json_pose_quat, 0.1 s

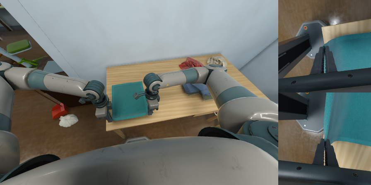R 327 -114 933, -21 0 -98, 98 1 -21, 4. L 322 147 932, -22 -1 -98, 98 1 -22, 6. Base. Head -9 57. Camera 124 -10 1523, 53 -8 -84, -15 -99 0
{"right": {"position": [0.327, -0.114, 0.933], "rotation": [0.075, -0.698, -0.708, 0.076], "gripper": 0.004}, "left": {"position": [0.322, 0.147, 0.932], "rotation": [0.076, -0.697, -0.708, 0.079], "gripper": 0.006}, "base": [0.000, 0.000, 0.000], "head": [-0.151, 1.001]}

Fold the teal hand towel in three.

{"right": {"position": [0.352, -0.114, 0.927], "rotation": [0.087, -0.697, -0.706, 0.090], "gripper": 0.001}, "left": {"position": [0.347, 0.147, 0.927], "rotation": [0.088, -0.696, -0.707, 0.093], "gripper": 0.007}}
